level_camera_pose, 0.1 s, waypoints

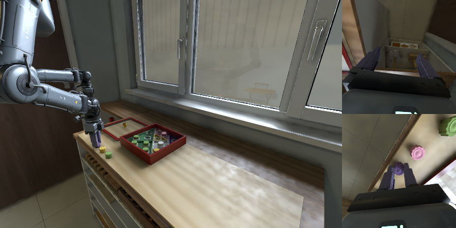R -394 429 717, 0 100 0, -3 0 100, 27. L -624 335 1138, 0 100 0, -67 0 74, 94. Base. Camera 1206, 0 35 94, 100 -1 0
R401607429500600500497500600027 L344584534500600500433500574094 B500500500

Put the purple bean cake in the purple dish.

R403598429500600500498500600024
